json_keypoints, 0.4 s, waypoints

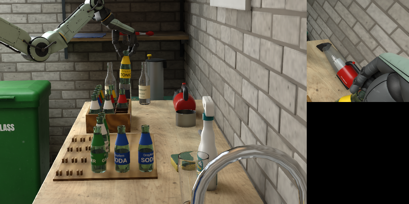R 730 -425 1215, 0 -8 -100, 62 -78 6, 16, tips 20 39 149, 31 72 149, 8 75 150, -14 51 68. Base. Camera -1303 -1178 1466, 93 29 -22, 29 -96 -1
{"arm": {"points": [729.4, -416.0, 1334.2, 718.6, -411.2, 1213.5, 740.9, -439.3, 1215.7], "thumb": [20.0, 38.7, 148.6], "index": [31.2, 72.4, 149.5], "middle": [7.6, 75.1, 149.6], "ring": [-13.8, 50.7, 67.7]}, "base": [0.0, 0.0, 0.000]}

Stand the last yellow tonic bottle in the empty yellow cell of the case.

{"arm": {"points": [787.6, -389.8, 1283.3, 780.8, -388.9, 1163.0, 795.1, -404.6, 1164.0], "thumb": [21.9, 59.4, 141.7], "index": [29.6, 64.2, 146.7], "middle": [7.4, 65.2, 145.7], "ring": [-13.8, 50.6, 68.1]}, "base": [0.2, 0.0, 0.001]}
